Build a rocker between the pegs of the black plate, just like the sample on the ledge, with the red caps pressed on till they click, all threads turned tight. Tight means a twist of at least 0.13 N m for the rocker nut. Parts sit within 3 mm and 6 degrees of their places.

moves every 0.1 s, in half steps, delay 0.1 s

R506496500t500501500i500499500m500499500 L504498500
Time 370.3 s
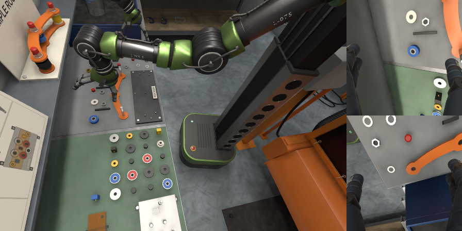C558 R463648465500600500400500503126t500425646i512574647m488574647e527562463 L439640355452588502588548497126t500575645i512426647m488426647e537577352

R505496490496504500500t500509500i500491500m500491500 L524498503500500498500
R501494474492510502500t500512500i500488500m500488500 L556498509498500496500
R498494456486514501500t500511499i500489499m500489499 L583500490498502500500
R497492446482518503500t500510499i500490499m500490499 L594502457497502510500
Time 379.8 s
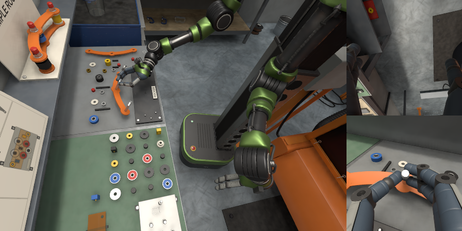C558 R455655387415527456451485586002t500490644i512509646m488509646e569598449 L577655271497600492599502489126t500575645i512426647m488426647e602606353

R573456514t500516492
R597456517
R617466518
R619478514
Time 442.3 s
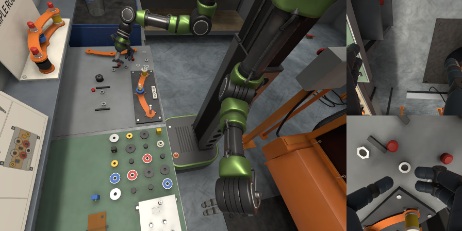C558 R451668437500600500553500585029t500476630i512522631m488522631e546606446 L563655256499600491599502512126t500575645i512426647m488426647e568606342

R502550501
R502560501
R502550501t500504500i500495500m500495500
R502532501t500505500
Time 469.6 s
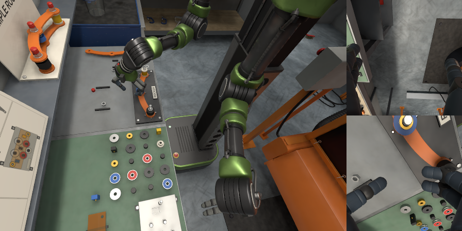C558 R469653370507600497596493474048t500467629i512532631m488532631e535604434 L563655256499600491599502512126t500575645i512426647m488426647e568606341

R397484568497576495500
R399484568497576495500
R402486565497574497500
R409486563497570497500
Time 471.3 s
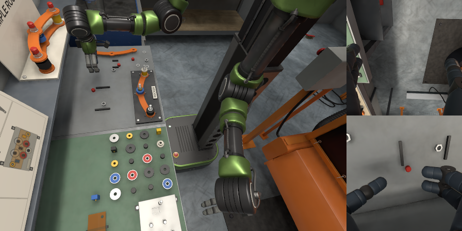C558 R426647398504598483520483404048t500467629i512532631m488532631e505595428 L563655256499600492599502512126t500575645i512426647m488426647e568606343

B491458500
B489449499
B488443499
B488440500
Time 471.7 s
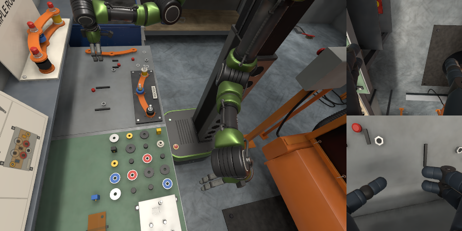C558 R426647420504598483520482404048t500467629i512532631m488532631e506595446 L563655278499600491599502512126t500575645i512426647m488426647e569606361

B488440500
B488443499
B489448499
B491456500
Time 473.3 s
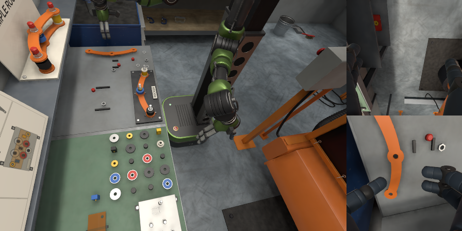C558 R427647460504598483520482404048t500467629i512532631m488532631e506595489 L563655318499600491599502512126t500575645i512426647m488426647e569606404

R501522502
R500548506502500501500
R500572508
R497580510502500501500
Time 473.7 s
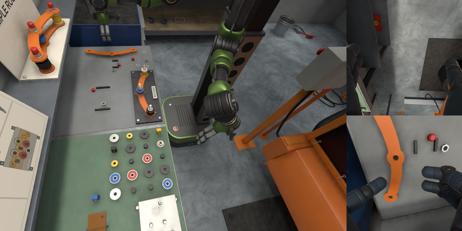C558 R426653460504599483520483404048t500467629i512532631m488532631e506595489 L563655318499600491599502512126t500575645i512426647m488426647e569606403

R496574507502502501500
R498558506
R501534504
R501514502
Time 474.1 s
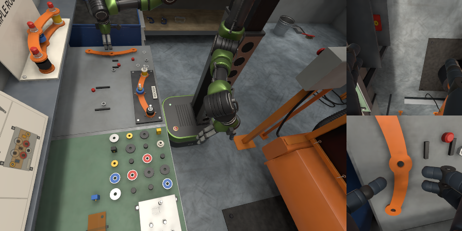C558 R426665461504599484519484403048t500467629i512532631m488532631e504594489 L563655318499600491599502512126t500575645i512426647m488426647e569606403

hold
hold
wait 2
Rt500495506i500505506m500505505
Rt500481514i500518514m500518513
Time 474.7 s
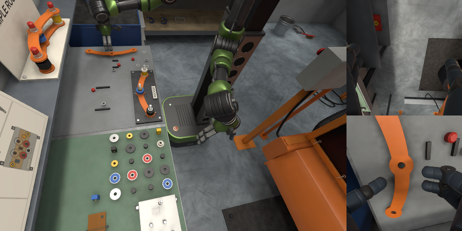C558 R426666461504599484519484403048t500467629i512532631m488532631e504594489 L563655318499600491599502512126t500575645i512426647m488426647e569606403

Rt500468515i500532515m500532515
Rt500469510i500534509m500534509
hold
Rt500489500i500510500m500510500
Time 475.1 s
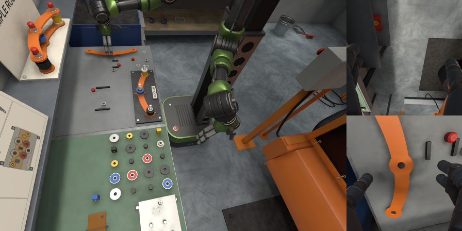C558 R425666461504599484519484403100t500441645i512558646m488558646e504594489 L563655318499600491599502512126t500575645i512426647m488426647e569606403

Rt500495499
hold
Rt500503500i500496500m500496500
Rt500512500i500488500m500488500
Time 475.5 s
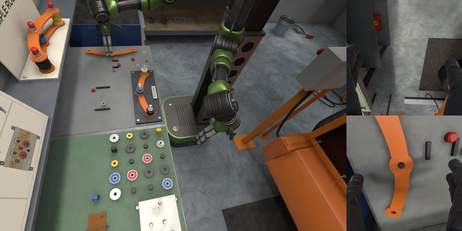C558 R425666461504599484519484403126t500425646i512574647m488574647e504594489 L563655318499600491599502512126t500575645i512426647m488426647e569606403

R503498503
R503496503502500501500t500510499i500490499m500490499
Rt500510499i500490499m500490499
R502494501t500511500i500489500m500489500
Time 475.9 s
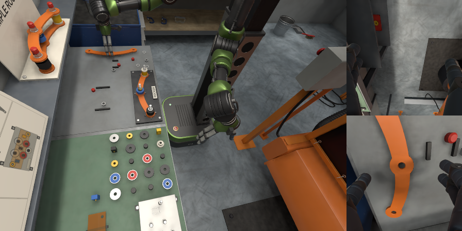C558 R426666461504599485519485403104t500439646i512560647m488560647e504594489 L563655318499600491599502512126t500575645i512426647m488426647e569606403

R502494501t500512500i500488500m500488500
R504494501t500512500i500488500m500487500
Rt500512500i500488500m500488500
R503496503499498502500t500512500i500488500m500488500
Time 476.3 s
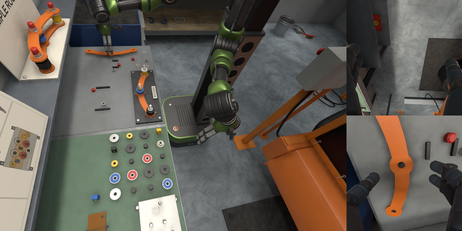C558 R426665461503599485519485403074t500454646i512545647m488545646e505594489 L563655318499600491599502512126t500575645i512426647m488426647e569606403

R503496503t500501500i500499500m500499500
R504494501t500505500i500496500m500496500
R504494501502500501500t500501500i500499500m500499500
Rt500505500i500496500m500496500
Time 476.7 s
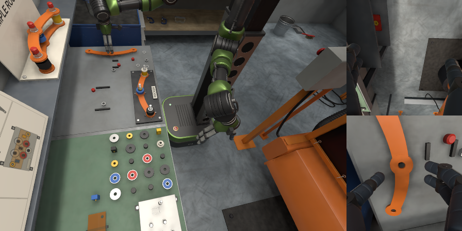C558 R426665461503599485520485403062t500460646i512539647m488539647e506594489 L563655318499600491599502512126t500575645i512426647m488426647e569606403

R501496502i500497500m500497500
R501496502i500498500m500498500
R501494502t500506499i500495499m500495499
Rt500502500i500498500m500499500
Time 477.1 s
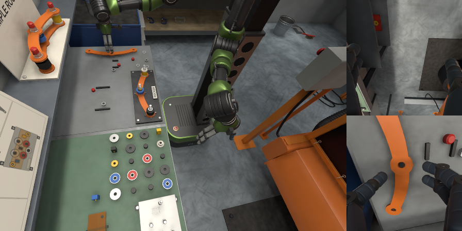C558 R426664461503599486520486403054t500465646i512536647m488536647e506594489 L563655318499600491599502512126t500575645i512426647m488426647e569606403

Rt500505499i500496500m500496500
R504496501t500498500i500500501m500500501
hold
Ri500501500m500501500
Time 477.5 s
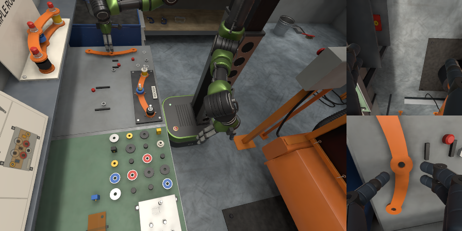C558 R426664461503599486520486403048t500468645i512533647m488533647e506595489 L563655318499600491599502512126t500575645i512426647m488426647e569606403

R501496502
hold
R501496502501500502500
hold
hold
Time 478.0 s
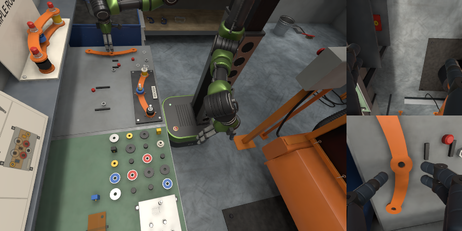C558 R426663461502599486520486403050t500466645i512533647m488533647e506595489 L563655318499600491599502512126t500575645i512426647m488426647e569606403

hold
R502516501
R502534501501502498500
R501544502
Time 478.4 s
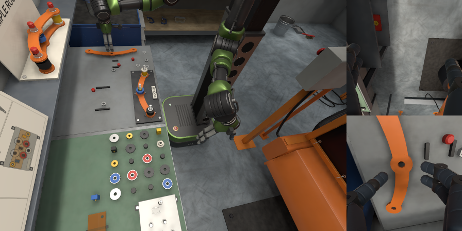C558 R426664461502599487520487403050t500466645i512533647m488533647e506595489 L563655318499600491599502512126t500575645i512426647m488426647e569606403

R501542502
R503536503
R504528501t500504500i500496500m500496500
R502518501t500507500i500493500m500493500
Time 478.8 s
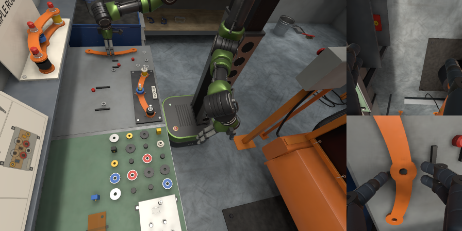C558 R427672461503599487519487403050t500466645i512533647m488533647e504593488 L563655318499600491599502512126t500575645i512426647m488426647e569606403

Rt500508499i500493499m500494499
R501504502t500502500i500497500m500497500
Rt500499500m500495500
Rt500510498i500491498m500492498
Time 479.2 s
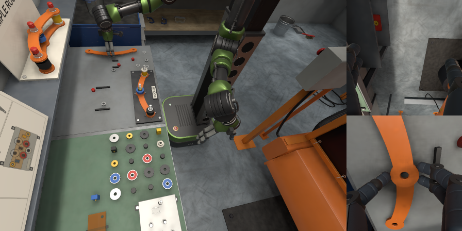C558 R427674461502599488519487403041t500470645i512528647m488528647e504593487 L563655318499600491599502512126t500575645i512426647m488426647e569606403

Rt500522493i500482495m500483495
Rt500532487i500475492m500476492
hold
R502500501i500475492m500476492
R502498501
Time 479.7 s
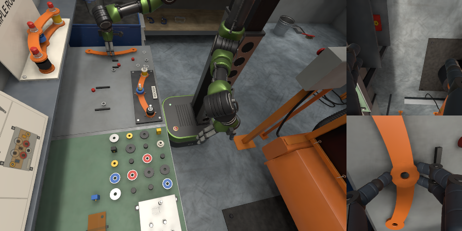C558 R427674461502599488519487403036t500473644i512526646m488526646e504593487 L563655318499600491599502512126t500575645i512426647m488426647e569606403

R502486501t500529489
R502474501
R502464492500504500500
R504464480500510500500
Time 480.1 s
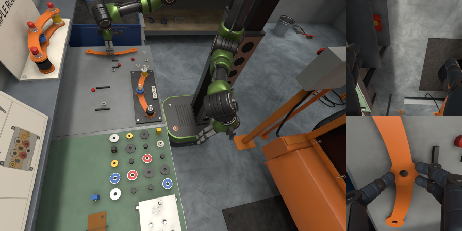C558 R427672461503599487519487403030t500478643i512525646m488524646e504593488 L563655318499600491599502512126t500575645i512426647m488426647e569606403

R505464460500522500500t500481509i500514505m500513505
R505462439502532501500
R505466439502532501500t500481508
R505480462
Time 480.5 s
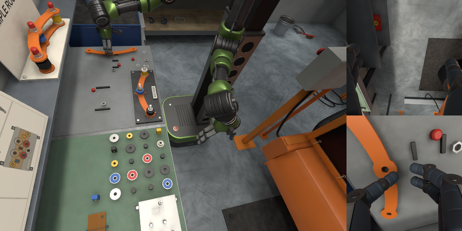C558 R427665453500599488505488401023t500480645i512519646m488519646e503592484 L563655318499600491599502512126t500575645i512426647m488426647e569606403

R504492487
hold
hold
Rt500499500i500501500m500502500
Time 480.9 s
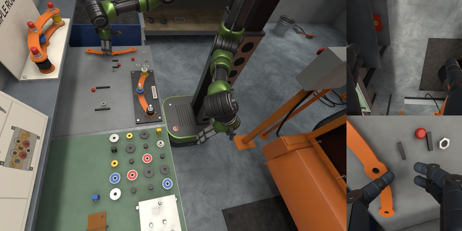C558 R427664449500599488499488401030t500476645i512523647m488522646e501590482 L563655318499600491599502512126t500575645i512426647m488426647e569606403

Rt500490503i500510503m500511503
Rt500472504i500527504m500525504
Rt500461502i500537502m500541502
Rt500463498i500536498m500540498
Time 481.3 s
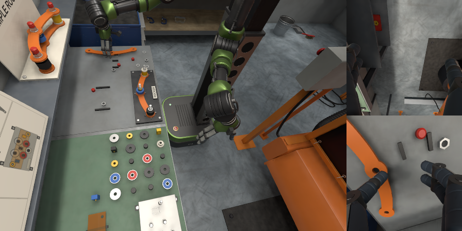C558 R427664449500599488500488401066t500458650i512541651m488540650e501590482 L563655318499600491599502512126t500575645i512426647m488426647e569606403

Rt500475496i500527496m500527496
Ri500515496
Rt500495498m500504498
Rt500498499
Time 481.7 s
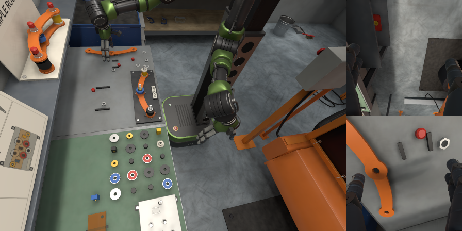C558 R427664449500599488500488401126t500426646i512573647m488573647e501590482 L563655318499600491599502512126t500575645i512426647m488426647e569606403

Rt500505500i500495500m500495500
R502500507500498500500t500511500i500488500m500488500
R501500511t500511500i500488500m500489500
R501500513499496502500t500510499i500489499m500490499
R501500513498494501500t500510499i500489499m500490499
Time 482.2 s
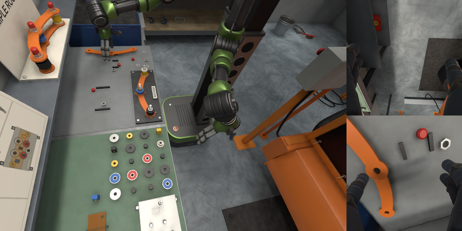C558 R427664450500599488500488401110t500435646i512563647m488563647e501590482 L563655318499600491599502512126t500575645i512426647m488426647e569606403

R500500515t500511500i500489500m500489500
R500502515498494499500t500512500i500487500m500488500
R500502515498494499500t500512498i500487495m500488497
R500502515498492499500t500511493i500488490m500488492
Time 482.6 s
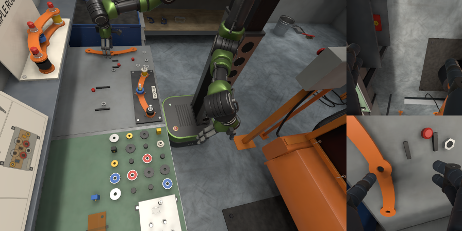C558 R427664452500599487504487401084t500448646i512549646m488550647e502591484 L563655318499600491599502512126t500575645i512426647m488426647e569606403

R500500515t500512487i500488486m500487486
R501500517499494502500t500510493i500498500m500496498
R501502517499494502500t500500499i500501499m500501499
R501502517498492499500t500503495i500499497m500498496
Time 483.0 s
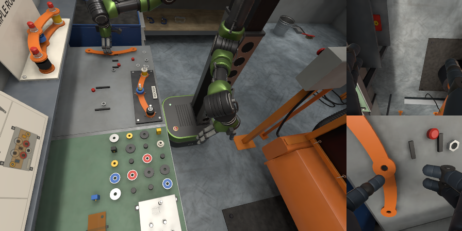C558 R427664455501599486508486401054t500464635i512534636m488535637e503592485 L563655318499600491599502512126t500575645i512426647m488426647e569606403

R499502516498492499500t500509497i500491496m500491496
R500502515498494499500t500503495i500497495m500497495
R500502515498494501500t500504498i500496498m500497499
R501500513498494501500t500496499i500503499m500503499
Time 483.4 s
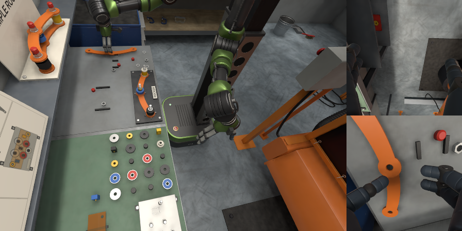C558 R427665457501599485512485402044t500469632i512530633m488531634e504593487 L563655318499600491599502512126t500575645i512426647m488426647e569606403

R501500513500494500500t500501499i500500499m500499499
R501500513500496500500t500497499i500502499m500502499
R500500515500496500500t500501499i500499499m500500499
R501500513498494499500t500499499i500501499m500501499
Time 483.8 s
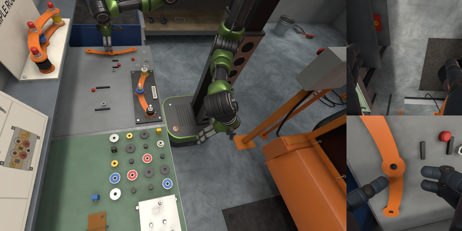C558 R426665459502599485516485402046t500468631i512531631m488531632e505594488 L563655318499600491599502512126t500575645i512426647m488426647e569606403

R501502513m500500498
R501502511498496499500
R501500511499496502500
R502498509499496502500
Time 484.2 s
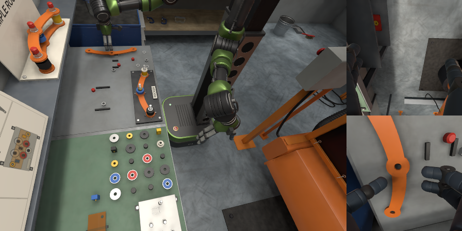C558 R426666461503599484518484403047t500467630i512532631m488532631e506594489 L563655318499600491599502512126t500575645i512426647m488426647e569606403

R502500509500496500500
R500500506
hold
hold
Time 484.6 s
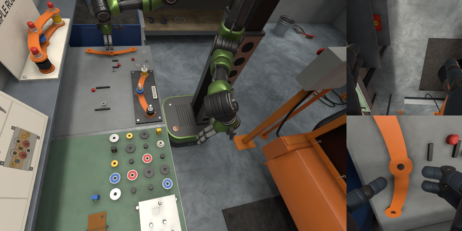C558 R426666462503599484521484404047t500467630i512532631m488532630e506595490 L563655318499600491599502512126t500575645i512426647m488426647e569606403

R501498502
hold
hold
R503524503498500501500
R503550503
